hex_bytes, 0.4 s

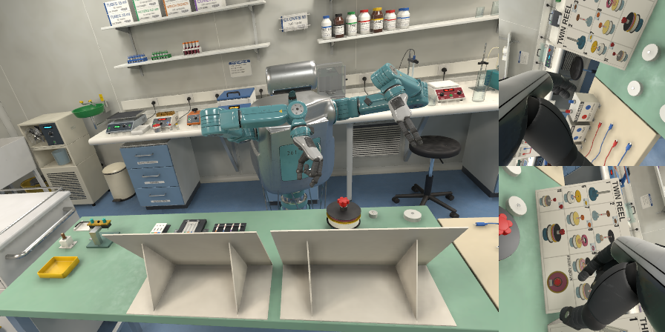R 116 483 829, -32 93 -19, 50 0 -86, 28, tips 14 17 124, 15 77 125, 6 43 74. L 481 413 906, 46 88 -12, 26 0 97, 96, tips 16 26 115, 22 -120 115, 4 -120 117. Base. Camera 715, -6 44 90, 99 14 0

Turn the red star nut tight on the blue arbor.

done
